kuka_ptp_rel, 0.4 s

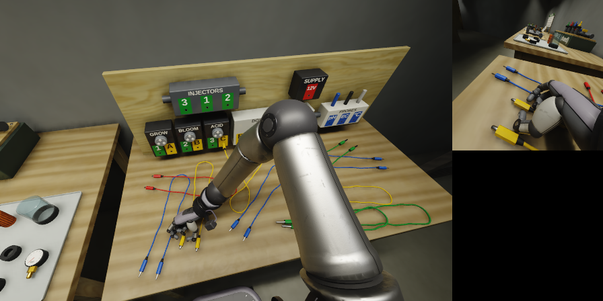R joints 116 3 23 110 -117 30 70, 322 79 -1, -52 20 -83, 36 93 1, 13, tips 14 22 90, 14 58 92, 5 37 62, -9 34 55. Torso joints 710. Base. Head -12 48. Camera 128 -17 601, 66 -14 -74, -21 -98 0

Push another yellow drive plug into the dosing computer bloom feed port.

PTP_REL {A1 -0.02, A2 -0.07, A3 -0.01, A4 -0.10, A5 -0.01, A6 0.05, A7 0.06}
GRIP(4.5)
SET_thumb({thumb_x -0.1, thumb_y 4.9, thumb_z 0.1})
SET_index({index_x 1.1, index_y -7.9, index_z 0.2})
